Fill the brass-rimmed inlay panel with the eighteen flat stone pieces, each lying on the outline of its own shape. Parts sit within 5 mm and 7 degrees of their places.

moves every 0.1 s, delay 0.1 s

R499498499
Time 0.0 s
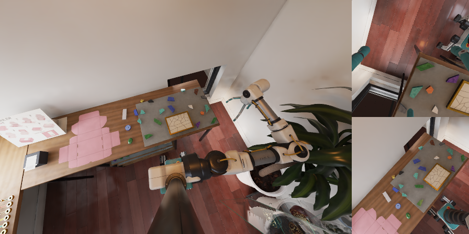C566 R618713357500600500401500484175t500404700i583548700m417548700e636651267

R492500499500502500500t500506500i495497500m505497500
R482503500500504500500t500512500i490494500m510494500
R463509502500508500500t500512500i490494500m510494500
R442516505500513500500t500511500i491495500m509495500
R425521507500518500500t500511500i490495500m510495500
R416523507500520500500t500511500i490495500m509495500
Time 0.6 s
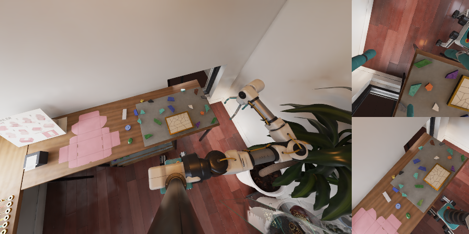C566 R607716359500600500400500493149t500420700i570540700m430540700e635652273

R413524507500521500500t500511500i491495500m509495500
R412524507501521500500t500511500i491494500m509494500
R412524507501521501500t500511500i491494500m509494500
R411524507501521501500t500511500i490494500m510494500e476514555
R411524507500521501500t500511500i490495500m510495500e471517557
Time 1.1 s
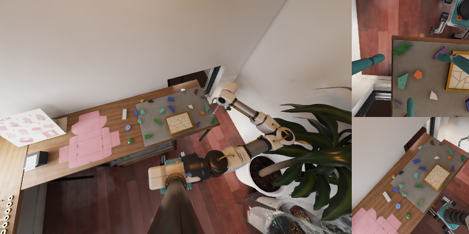C566 R574726362501600500402501520113t500438700i555531700m445531700e629658292

R412524507500522501500t500511500i490494500m510495500e465518559
R412524507500522501500t500511500i490494500m510494500e461519558
R412525507500522501500t500512500i490494500m510494500
R412524507501521500500t500512500i490494500m510494500
R412524507501521500500t500512500i490494500m510494500
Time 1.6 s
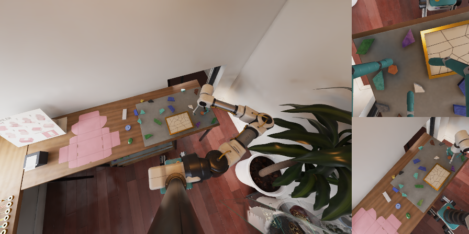C566 R541736366500600499412501547076t500457700i539522700m461523700e614665316

R421522506501519500500t500505500i490494500m510494500
R436517504501515501500t500506500i495497500m505497500
R457511502501510501500t500501500i499500500m501500500
Rt500507498i494497498m506496498
R490502499500503501500t500501500i498499500m502499500
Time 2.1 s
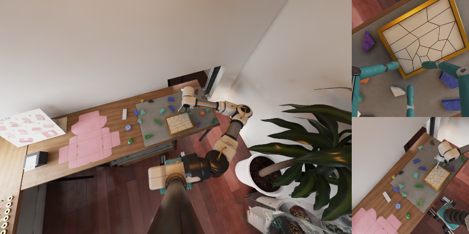C567 R516743368501600500424500565055t500467700i529517700m470517700e598672329

hold
hold
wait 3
R499498498
hold
hold
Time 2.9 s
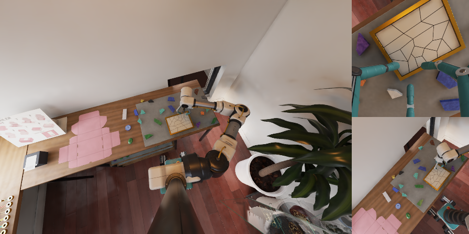C567 R515744368500600500425500566051t500468700i527516700m473516700e598673330

hold
R497499499
R489502503500502499500t500495500i505503500m495503500
R478506509500504498500t500489500i510506500m490506500
R458514520500509497500t500484500i514508500m486508500e456508525
R440521529500513496500t500483500i515509500m485509500e436511532
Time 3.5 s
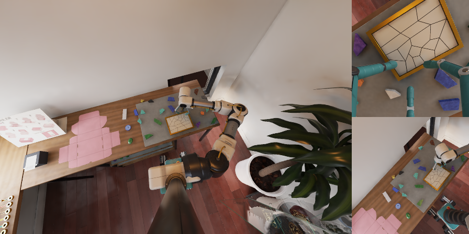C566 R509745371501600500427501569072t500457700i536521700m463521700e592674334

R427526535500515495500t500484500i514508500m486508500
R421528537501517494500
R419529537502517494500
R419528537502517494500
R419526537502517495500
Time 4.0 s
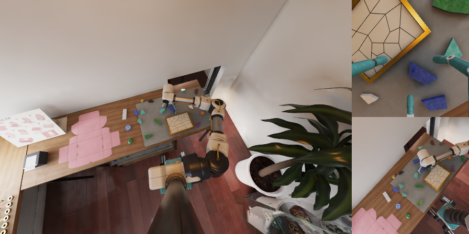C567 R482756385509600498444506582104t500442700i550529700m450529700e558679345

R421522537503517495500
R433521531503514496500
R449520523503511497500
R470515513
R486508507
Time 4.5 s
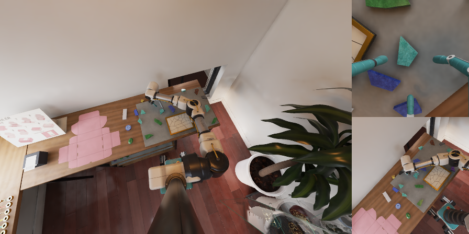C567 R460765396514599497460508591104t500442700i550529700m450529700e523681343

hold
hold
hold
R499499498
hold
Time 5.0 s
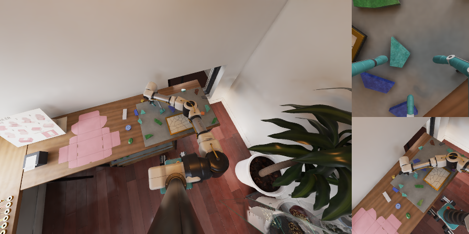C567 R458766398514599499460507592104t500442700i550529700m450529700e521681343

hold
R499499498
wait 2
B500504503
B500516510
B499532520
B499546529
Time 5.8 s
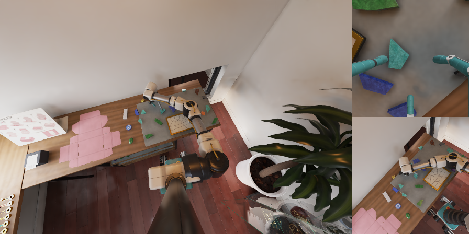C567 R455766397513599498460507592104t500442700i550529700m450529700e512681342

B498555535
B498556536
B498550532
B499537525
R509499501 B500521515
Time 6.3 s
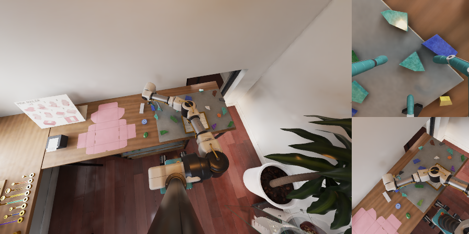C567 R458766397515599499460507592104t500442700i550529700m450529700e520681343

hold
hold
hold
hold
hold
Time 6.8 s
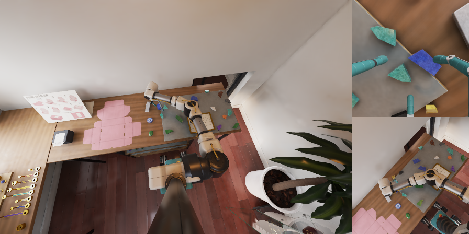C567 R459766398513599499461507592104t500442700i550529700m450529700e523682343

R493499497500500499500
hold
hold
hold
hold
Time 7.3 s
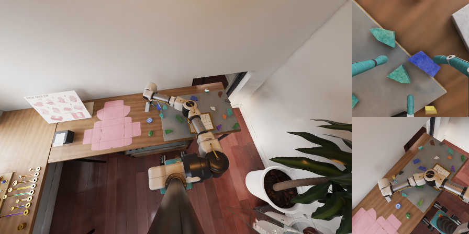C567 R458766397514599498461507592104t500442700i550529700m450529700e521682343

R501509499 B500500500
R501519500
R500525499
R499524499
R501519499
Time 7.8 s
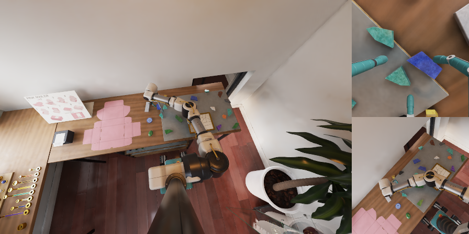C567 R458771398514599498461507592104t500442700i550529700m450529700e519684341

R503513499
R506507500
R511503500
R514500501
R515499501
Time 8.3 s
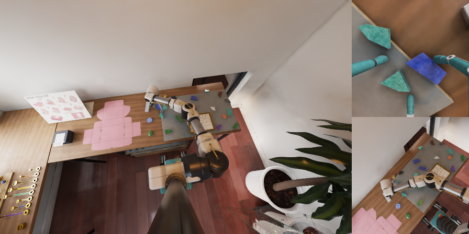C567 R460776398514599498460507592105t500442700i551530700m450529700e521687341

R515497501
R513496501
R511494501
R507492500i497499500
R502488499
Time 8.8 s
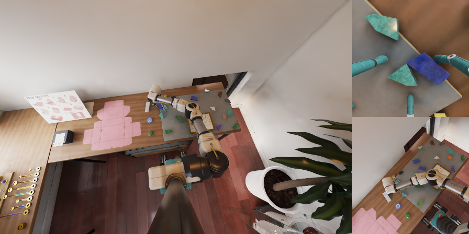C567 R465775399514599498461507592105t500442700i552530700m450529700e526687342

R497483498t500502500i500500499m502499500
R494479497500501502500t500508500i501501500m507496500e503489504
R491477497501503504500t500511500m510494500
R488482497502507508500t500511499m510494499
R485489497502511510500t500512500m510494500
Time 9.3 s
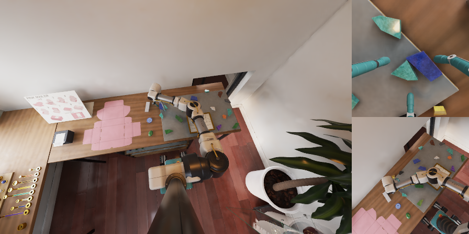C567 R464769399512599499462506592093t500451700i552530700m458524700e529684344

R485498497502511510500t500512500m510494500
R486504497501509509500t500512500m510494500
Rt500502499i494496499m504498499
R495503498500503503500t500507498i485491499m510494498
Rt500503500i497498500m503499500
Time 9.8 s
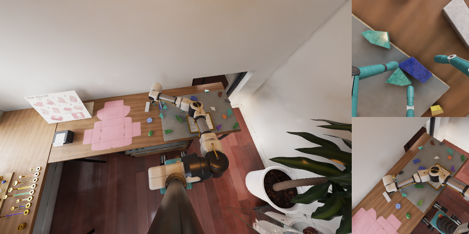C567 R458769398500600500472500596071t500465699i549528699m470517699e532686343

Rt500503501i498499501m501499501
R499499498i497498500
Ri490494500
Ri490494500
Ri490494500
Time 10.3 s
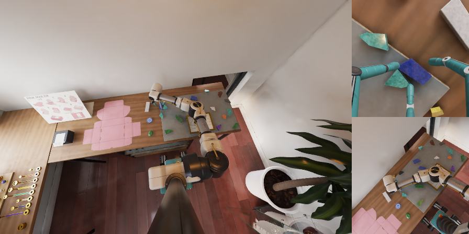C567 R458769398500600500473500596058t500469700i537522699m473515700e532686343

Ri496498500m501500500
R497494500502503500500t500499500i499500500m499501500
R494489502504506501500t500495500i503501500m496503500
R492488503505509501500t500492500i503502500m493504500
R491491504506510501500t500493500i503501500m493504500
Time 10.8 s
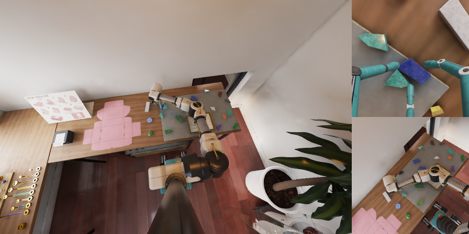C567 R457767399499600502477498597059t500465700i533519700m471517700e533686344

R492495503505508501500t500496500
hold
hold
hold
R500499499500501500500
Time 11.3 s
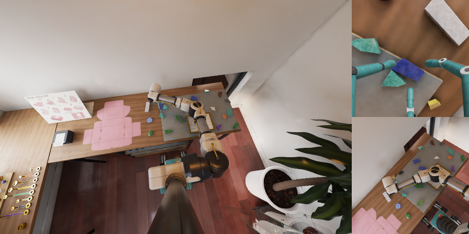C567 R455766400499600507485493599068t500460700i535520700m465520700e532686343

hold
hold
R499507498
R499514497
R499520496
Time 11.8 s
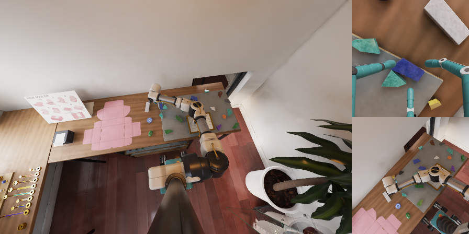C567 R455768400499600507486493599068t500460700i535520700m465520700e532687343

R499520498
R500516499
R500512501
R500507506
R499503510
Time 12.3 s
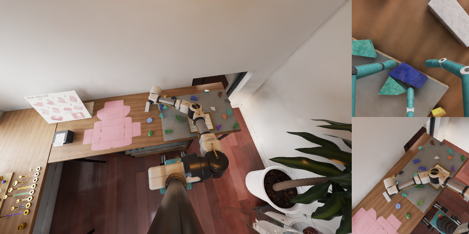C567 R455774401499600507486493599068t500460700i535520700m465520700e530690342

R499500514
R499499515
R499499516
R499499515
R499499512
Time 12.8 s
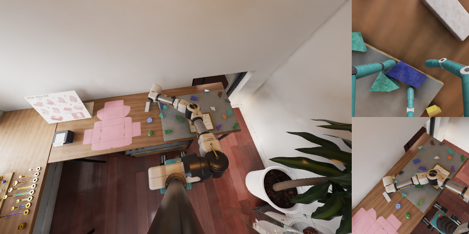C567 R455775407499600506485493599068t500459700i535520700m465520700e525688341

R500497507
R500489501e500492503
R500481497i497499500m502499500
R502480494499502500500i496498500m504497500
R504485492497504499500i496498500
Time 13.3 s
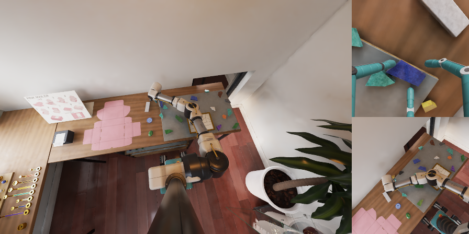C567 R455771408499600507486493599065t500460700i533519700m467519700e525686342

R506492492495506499500i496497500m504497500
R506496492494507499500i499500500m501500500
R505498493t500506499i494497499m506497499
R503498495t500502500i498499500m502499500
Rt500505500i498499500m502499500
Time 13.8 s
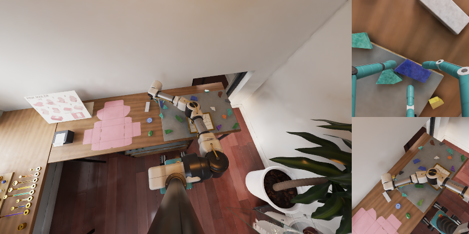C567 R458769405500600501493499600054t500463699i527516699m473516699e526685343

Rt500504500
Rt500505500
Rt500503499i494496499m506497499
Rt500509498i486492497m514492497
Rt500501500i501500500m499500500
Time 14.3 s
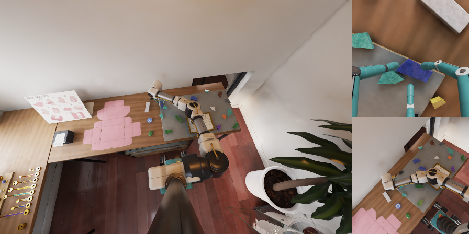C567 R458769405500600501493499600041t500470698i521512698m478513698e526685343

hold
R500499499
hold
hold
hold
R499506498500497500500
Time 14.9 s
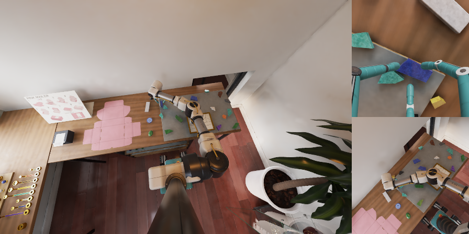C567 R458769405500600501493499600050t500469699i527515699m473515699e526685343

R499513497499495500500t500502500i498499500m502499500
R499517497499495500500t500504499i495497499m506497499
R499516498t500501500i499500500m501500500
R499510498500498500500t500504501i497498501m504498501
Ri497499501
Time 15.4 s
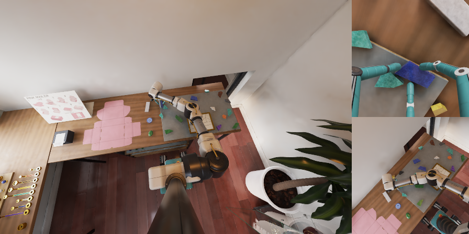C567 R458774405500600499488501599044t500472699i525514699m476514699e524687342

Rt500504500i496498500m504498500
Rt500499500i499500500m504498500
Rt500506498i493496497m508495497
Rt500512497i486492496m514492496
Rt500515496i482490494m518490494
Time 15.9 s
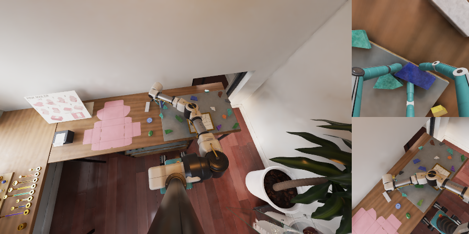C567 R458775405500600500488500599036t500476699i522512699m479512699e524687341

R500497499
R500490499i482491494m518490493
R501481498i481491494m519489493
R508473492500495500500
R519469483500490500500t500513496i480490493m520489493
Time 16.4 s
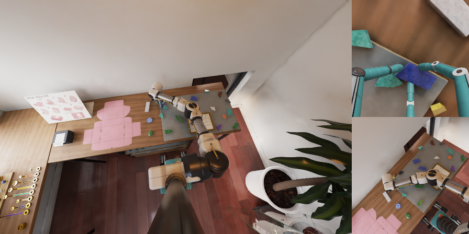C567 R458771404500600500487500599035t500477699i522512699m480512699e526686342

R538470469499480499500t500514496i478490493m521488492e565493510
R554474457499472499500t500516495i476489492m524487491e584495506
R566480448498465499500t500517495i474488491m525486490e593496499
R572485442497462500500e594496492
R573490440496460500500
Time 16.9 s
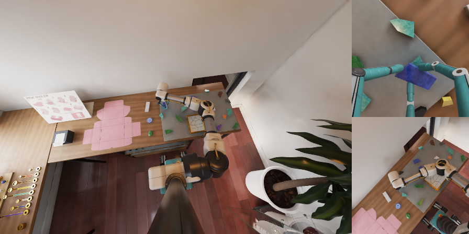C567 R477762390500600500454501589034t500478698i521512699m480512699e557684344

R573495440496460500500
R573498440496460500500
R573499440497460500500
R573499440497460500500
R573499440496460500500i474489491m526486490e574485460
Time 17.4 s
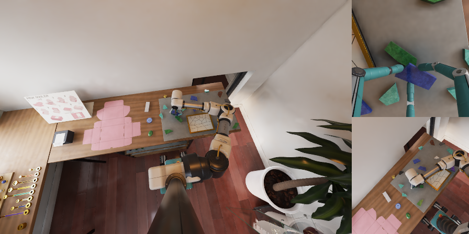C567 R505761368501600497415502553034t500478698i521512699m480512699e588682333

R573501441496461500500e571482455
R572502442496461500500
R572506442496461501500
R570510443496462501500
R559513451497468501500
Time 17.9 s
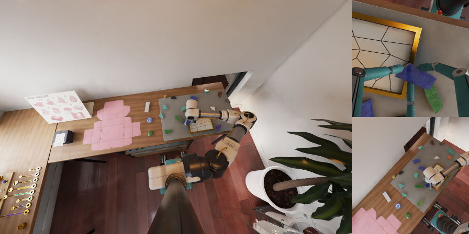C567 R532763346502600493400503504034t500478698i521512699m480512699e613676314

R544514462498475501500t500515496i473490491
R526511476498484501500
hold
Rm526488491
hold
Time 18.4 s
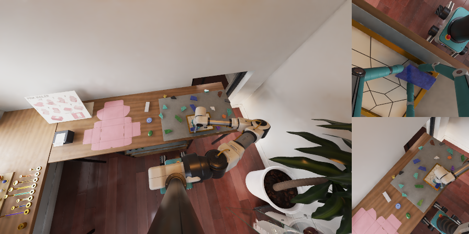C566 R543767336503600492402501481034t500478698i521513699m479512699e621673304

R500499499500500499500
Rm527487490
hold
hold
R499500500500502500500
R500502500499503500500
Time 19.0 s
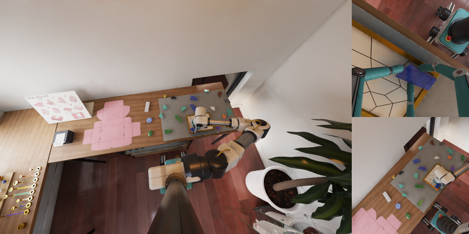C566 R544767336503600491402502481034t500479698i520513699m479512700e621674304

R500505500
R500506500
R499507499m527488490
R499507499
R499506498
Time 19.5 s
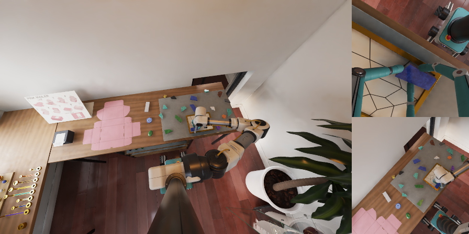C566 R544770336503599490401501484034t500479698i520513699m479513700e621674304

hold
R498501498
R498500498t500511497i479492493m521491493
Rt500504499i493497498m507497498
Rt500499500i501500500m499500500
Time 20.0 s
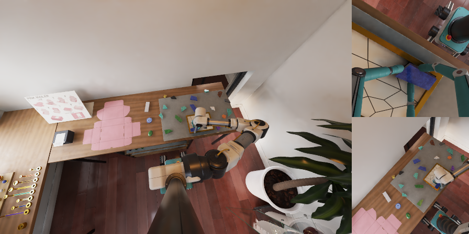C566 R544771336503599490401501484035t500479698i521513699m479513700e621675304

Rt500499500i501500500m499500500
Rt500498500i501501500m499501500
Rt500498500i501501500m499501500
Rt500496500i503502500m498502500
Rt500497500
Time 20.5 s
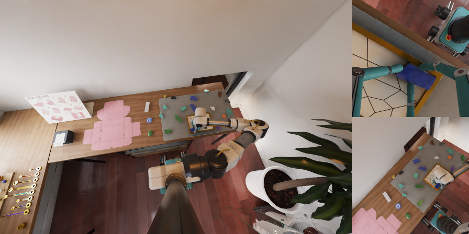C566 R544771336503599490401501484041t500475698i523515699m476514700e621675304

Ri501500500m498501500
Rt500498501
Rt500498501i500499500
Rt500498501m500499500
R499500499i501500500
R499501499
R499502499
hold
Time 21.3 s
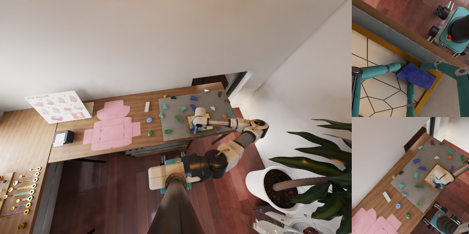C566 R544771336503599490401501484047t500471700i526515699m474515700e621675304

hold
R499489498
R499479498i500500501
R499478499
hold
hold
